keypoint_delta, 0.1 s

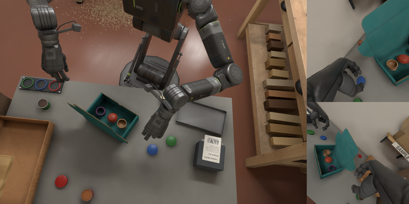R -321 755 425, 0 100 0, 6 0 -100, 26, tips 15 26 124, 23 67 125, 6 68 125, -10 40 66, -21 39 60. L 25 865 228, -8 100 5, 54 0 84, 25, tips 15 -26 124, 24 -66 125, 6 -66 125, -10 -40 65, -22 -39 59. Base. Camera 1009, 4 92 38, 100 -4 0

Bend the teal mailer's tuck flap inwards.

R523487467508500503491500494t500500500i500500500m500500500r500500500l500500500 L514496456452488527457488535t500498500i500500500m500500500r500500500l501500501 B500500500
